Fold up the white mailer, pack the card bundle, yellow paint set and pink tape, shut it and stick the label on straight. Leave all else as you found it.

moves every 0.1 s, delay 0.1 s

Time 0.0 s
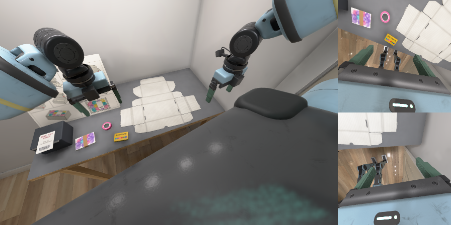C555 R555590335500600500586500551110e591477298 L439586315500600500586500551110e397546252 E469555

hold
B501501497
B504505491
B507510482
B511515472
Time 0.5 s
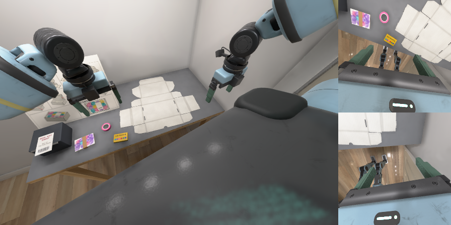C555 R554590335500600500586500551110e591477299 L439586315500600500586501551110e396546251 E469555

B514520463
B517524455
B520527449
B523530444
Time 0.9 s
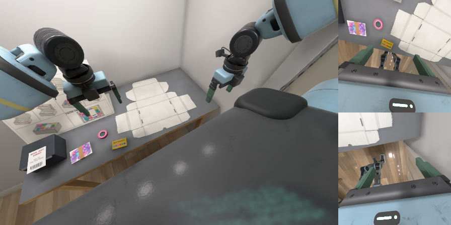C555 R555590335500600500586500551110e591477300 L439586315500600500586501551110e397546250 E469555

B525532440
B526533436
B526534434
B527534434
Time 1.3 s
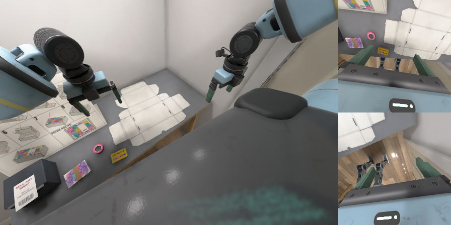C555 R555590335500600500586500551110e592477300 L439586315500600499586500551110e398546249 E469555

B526534435
B525533438
B524531442
B522528446
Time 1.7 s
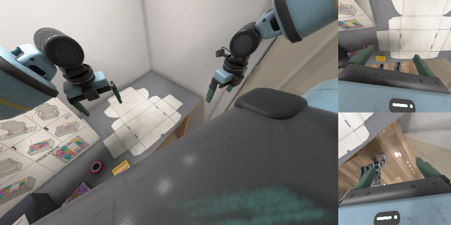C555 R555590335500600500586500551110e592477300 L439586315500600499586500551110e398546249 E469555

B519525452
B516521459
B512517467
B509513476
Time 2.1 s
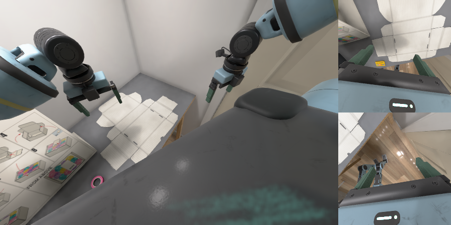C555 R555590335500600500586500551110e592477299 L439586315500600499586500551110e398546250 E469555

B506508485
hold
hold
hold
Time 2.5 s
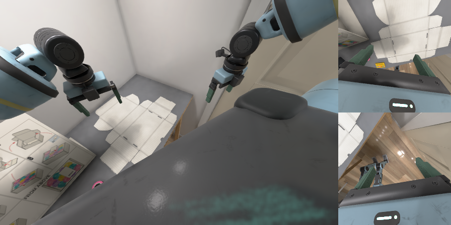C555 R555590335500600500586500551110e592477298 L439586315500600499586500551110e397545252 E469555

hold
hold
hold
hold
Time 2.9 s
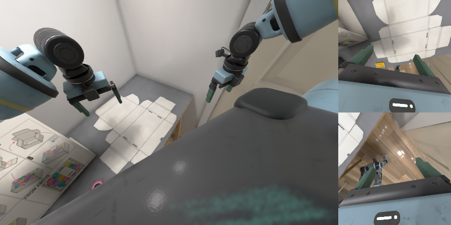C555 R555590335500600500586500551110e592477298 L439586315500600500586500551110e397546252 E469555

hold
E509498
E532492
E564484
E590478
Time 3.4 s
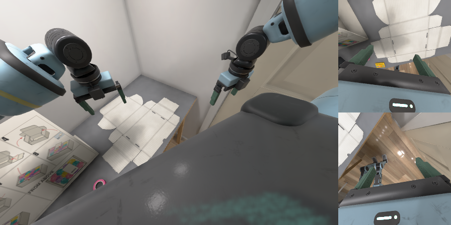C554 R562590330500600500589500545110e596478291 L445587319500600500589500545110e398546259 E473554

E600475
E588478
E558486
hold
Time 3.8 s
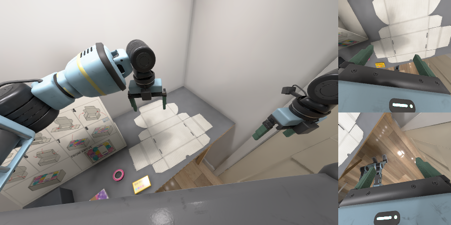C548 R596592297500600500600500506110e612480248 L484589332500600500600500506110e418548296 E496548

hold
hold
hold
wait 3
Re506504497
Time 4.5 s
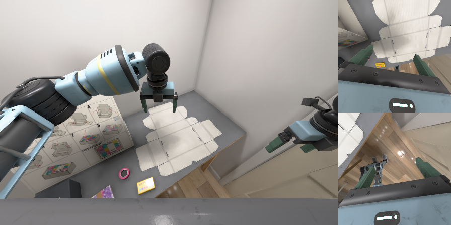C547 R600592291500600500600500500110e613480241 L491589333500600500600500500110e422548301 E500547

Re512508495
Re514510494
R500504499505496506460 L497503499502498500460
R498512496514490516460 L490509498504495501460
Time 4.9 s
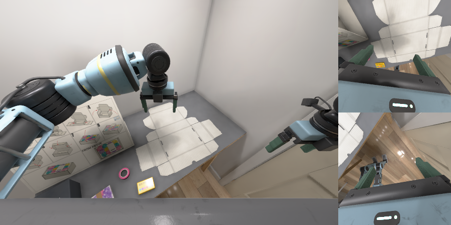C547 R600592291500600500600500500110e617483239 L491589333500600500600500500110e422548301 E500547

R490517499520484522460 L486512497506493501460
R476520510523478522460 L485514497507492501460
R466519525525475518460 L484514498506491502460
R464515542526475513460 L485513500505492502460
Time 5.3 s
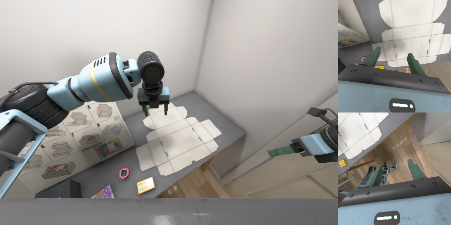C547 R595599292469592522593525527061e637503223 L485594332498600508600501510066e415551299 E500547

R471512550525479508460 L486513499506493501460
R488511550520489502467 L486513497506492501463
R501508545515498498500 L484513497506492501500
R502506535509502497500 L484513498506492501500
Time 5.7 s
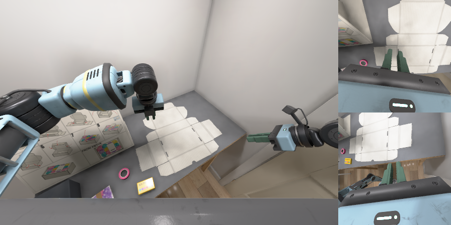C547 R583605311448576539576520561004e647537227 L479600331494598517598502522008e409554296 E500547

R495504529505503497500 L486513498506493502500
R484501531504500497500 L487512498506493502500
R474499535505497496500 L488513498506492501500
R466495542505497494500 L489514498506493501500e492504496
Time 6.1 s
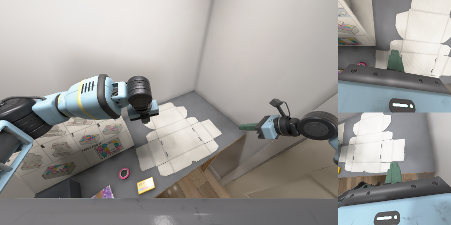C547 R581607324451573548578511562000e644567233 L473604330490597524595502532000e404557294 E500547

R462491549505497492500 L491513499505494501500
R462487557504499490500 L491514499503496501500
R464485564503504488500 L492517498
R466490562496511488500 L493520498
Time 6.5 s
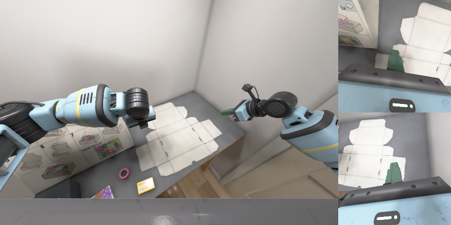C547 R563604348458575551575497566000e627584258 L468611329486594531591500542000e401559292 E500547

R467499554487517489500 L495520498
R473511532481519493500 L496519498
R483525504477516497500 L497518499
R495539492482511500500 L498519499
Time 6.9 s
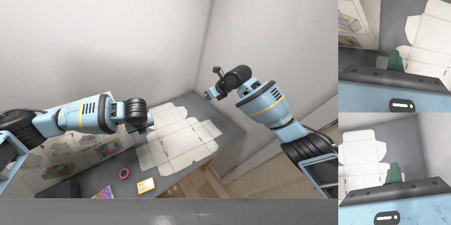C547 R549603370481588544586493550000e601580285 L466620328485594531591500542000e400564290 E500547

R503548496 L499520499e500507497
R506553501498501500500 L499520499e500506497
R506550502 L498518499e500507497
R504536501 L498514499e500506498
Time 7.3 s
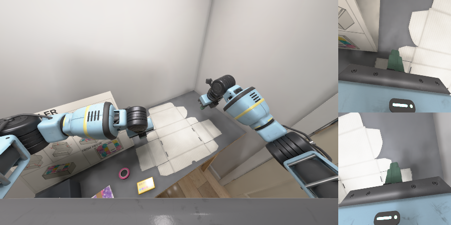C547 R549623369486594531591500542000e595585286 L465629328485594531591500542000e399568289 E500547

R502515501
hold
R500500500
hold
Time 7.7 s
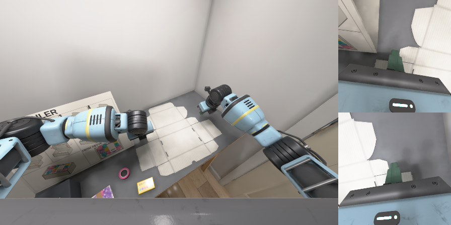C547 R550632369486594531591500542000e594588284 L464632328485594531591500542000e399569288 E500547

R498509497 L500509501500499500500
R495523494 L500523501
R495527494 L501528501
R497520497 L501521501
